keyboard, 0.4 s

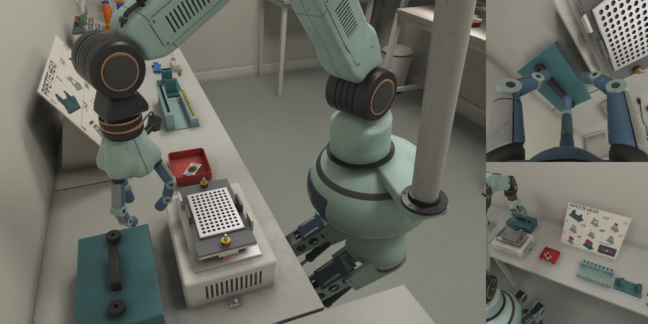R -176 421 453, 0 100 0, 71 0 -71, 49, tips 0 -38 147, 27 15 147, -25 14 147. Base. Camera 587, 0 59 81, 100 0 0

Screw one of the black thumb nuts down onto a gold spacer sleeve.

> a44 f14 w9 e10 x13 thumb 0 7 0 index -3 -1 0 middle 1 0 0
